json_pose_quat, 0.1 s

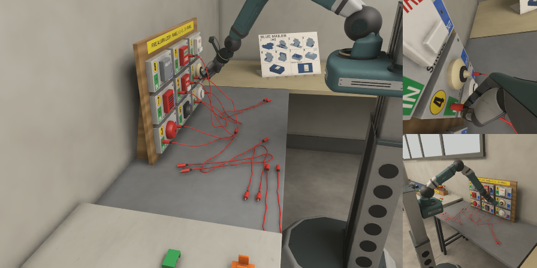R 716 -143 1004, 70 43 -57, 6 -83 -55, 0, tips 14 38 123, 16 55 125, 6 43 71. Base. Camera 154 1236 1442, 34 -83 -45, -93 -37 -4
{"arm": {"position": [0.716, -0.143, 1.004], "rotation": [0.279, -0.882, 0.084, -0.370], "gripper": 0.000, "thumb": [0.014, 0.038, 0.123], "index": [0.016, 0.055, 0.125], "middle": [0.006, 0.043, 0.071]}, "base": [0.000, 0.000, 0.000]}

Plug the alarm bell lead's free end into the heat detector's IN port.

{"arm": {"position": [0.729, -0.140, 1.006], "rotation": [0.281, -0.879, 0.083, -0.376], "thumb": [0.017, 0.050, 0.118], "index": [0.019, 0.040, 0.119], "middle": [0.006, 0.043, 0.068]}}
